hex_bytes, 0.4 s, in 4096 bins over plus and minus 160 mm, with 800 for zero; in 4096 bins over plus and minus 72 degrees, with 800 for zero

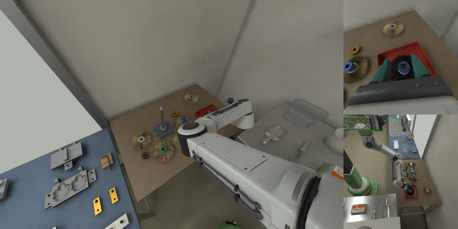R 282 573 507, -32 57 75, 92 0 39, 56. Base. Head -31 50. Camera 648, 0 77 64, 100 0 0

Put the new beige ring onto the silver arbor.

BCD7849F080D8017F7670800800800800800
